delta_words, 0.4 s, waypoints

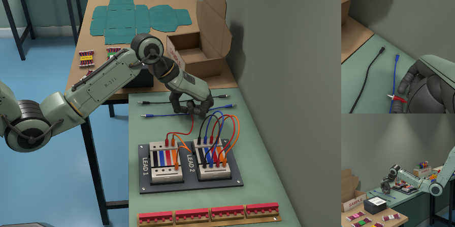R 66 624 758, 0 100 2, 100 0 -1, 7, tips 22 38 129, 24 75 131, 8 52 89, -13 48 79. Base. Camera 633, 0 64 77, 100 -1 0

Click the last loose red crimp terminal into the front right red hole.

R down 3 near 1 ccw 1 close 4t500504500i500496500m500500500r500500499 B500500500
